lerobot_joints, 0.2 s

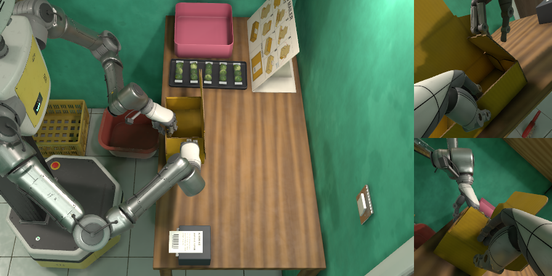R joints 45 42 -45 92 107 -57 -59, 615 -68 914, -1 38 -93, -6 92 38, 26, tips 15 30 134, 25 71 135, 7 72 136, -11 72 131. L joints 24 30 -61 119 -3 -83 66, 526 69 845, 9 -1 -100, -99 13 -9, 0, tips 17 -41 133, 26 -57 135, 7 -53 134, -11 -51 130. Torso joints 784. Base. Camera 668 -899 2418, 1 52 -85, 100 4 4
{"right_j1.pos": 45.0, "right_j2.pos": 41.5, "right_j3.pos": -45.2, "right_j4.pos": 92.2, "right_j5.pos": 107.4, "right_j6.pos": -57.4, "right_j7.pos": -59.0, "right_grip.pos": 25, "right_thumb_x.pos": 15.1, "right_thumb_y.pos": 29.6, "right_thumb_z.pos": 134.3, "right_index_x.pos": 24.7, "right_index_y.pos": 71.4, "right_index_z.pos": 135.3, "right_middle_x.pos": 6.8, "right_middle_y.pos": 72.4, "right_middle_z.pos": 135.9, "right_ring_x.pos": -11.4, "right_ring_y.pos": 72.5, "right_ring_z.pos": 131.1, "left_j1.pos": 24.0, "left_j2.pos": 29.9, "left_j3.pos": -61.0, "left_j4.pos": 119.1, "left_j5.pos": -3.2, "left_j6.pos": -82.6, "left_j7.pos": 65.7, "left_grip.pos": 0, "left_thumb_x.pos": 17.2, "left_thumb_y.pos": -41.3, "left_thumb_z.pos": 132.6, "left_index_x.pos": 25.7, "left_index_y.pos": -57.0, "left_index_z.pos": 134.8, "left_middle_x.pos": 6.7, "left_middle_y.pos": -53.1, "left_middle_z.pos": 134.1, "left_ring_x.pos": -10.9, "left_ring_y.pos": -51.2, "left_ring_z.pos": 129.6, "t1.pos": 783.6, "forward.pos": 0.0, "left.pos": 0.0, "turn_left.pos": 0.0}

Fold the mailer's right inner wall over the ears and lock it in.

{"right_j1.pos": 47.4, "right_j2.pos": 40.5, "right_j3.pos": -47.8, "right_j4.pos": 92.0, "right_j5.pos": 104.3, "right_j6.pos": -57.9, "right_j7.pos": -56.2, "right_grip.pos": 26, "right_thumb_x.pos": 15.0, "right_thumb_y.pos": 29.3, "right_thumb_z.pos": 134.8, "right_index_x.pos": 24.4, "right_index_y.pos": 71.9, "right_index_z.pos": 135.6, "right_middle_x.pos": 7.2, "right_middle_y.pos": 74.0, "right_middle_z.pos": 136.5, "right_ring_x.pos": -11.4, "right_ring_y.pos": 72.8, "right_ring_z.pos": 131.1, "left_j1.pos": 23.9, "left_j2.pos": 30.1, "left_j3.pos": -61.1, "left_j4.pos": 118.7, "left_j5.pos": -3.0, "left_j6.pos": -81.8, "left_j7.pos": 65.6, "left_grip.pos": 1, "left_thumb_x.pos": 9.2, "left_thumb_y.pos": -64.6, "left_thumb_z.pos": 122.7, "left_index_x.pos": 21.7, "left_index_y.pos": -40.0, "left_index_z.pos": 126.8, "left_middle_x.pos": 6.1, "left_middle_y.pos": -48.4, "left_middle_z.pos": 131.8, "left_ring_x.pos": -10.9, "left_ring_y.pos": -51.2, "left_ring_z.pos": 129.6, "t1.pos": 783.3, "forward.pos": 0.0, "left.pos": 0.1, "turn_left.pos": 0.0}
